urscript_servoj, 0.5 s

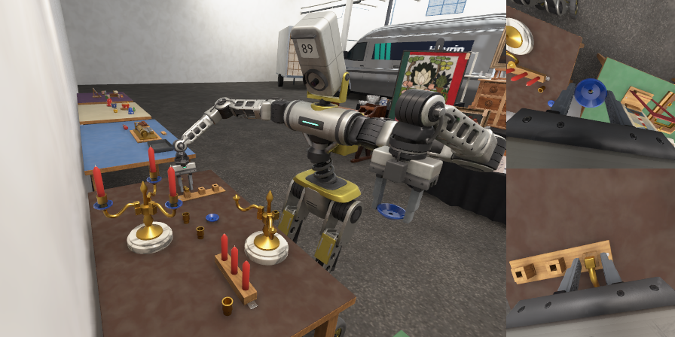R joints 86 70 -123 71 -58 55 84, 413 -464 811, 3 28 -96, 99 -12 0, 36. L joints 119 78 -96 94 98 -113 17, 379 451 1134, 0 0 -100, 0 100 0, 55. Torso joints 439. Base. Camera 917 641 1418, -59 -71 -38, -78 63 4
servoj([1.4969, 1.2168, -2.1407, 1.2427, -1.0135, 0.9649, 1.4608]) # right
rq_move(170) # right
servoj([2.0837, 1.3668, -1.6696, 1.6447, 1.7081, -1.9657, 0.3023]) # left
rq_move(127) # left
set_torso([0.439])
set_base([0.000, 0.000, 0.0000])

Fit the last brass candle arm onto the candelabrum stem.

servoj([1.5083, 1.2217, -2.1450, 1.2559, -1.0301, 0.9650, 1.4766]) # right
rq_move(254) # right
servoj([2.0785, 1.3629, -1.6694, 1.6552, 1.7128, -1.9591, 0.3172]) # left
rq_move(141) # left
set_base([0.000, 0.000, -0.0002])
